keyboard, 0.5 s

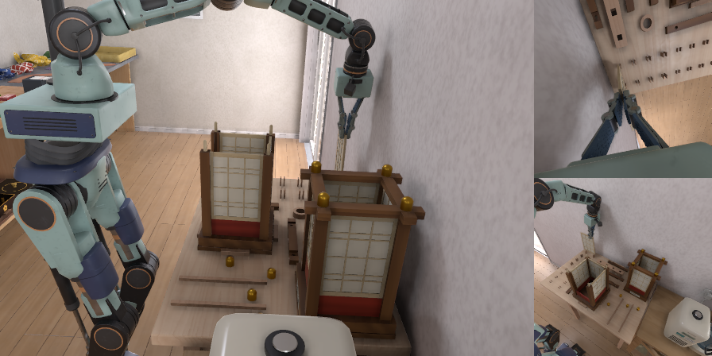R 246 376 1185, 1 98 21, -100 1 2, 5. Base. Camera 601, 2 41 91, 100 -4 0

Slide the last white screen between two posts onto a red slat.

> a36 r120 s9 x5
